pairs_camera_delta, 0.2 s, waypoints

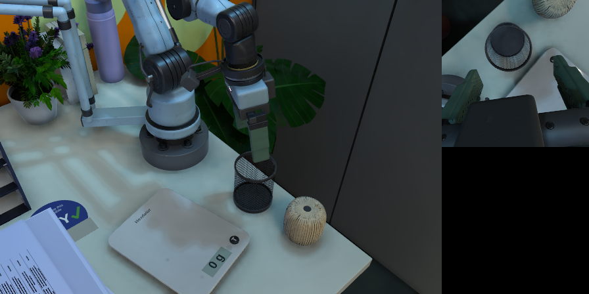R 55 -18 747, 14 77 62, 23 58 -78, 94. Camera 1414, 1 -74 -67

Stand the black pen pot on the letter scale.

position x=-9 y=+19 z=+30 rotation rx=+3.8 ry=+17.6 rz=+5.2
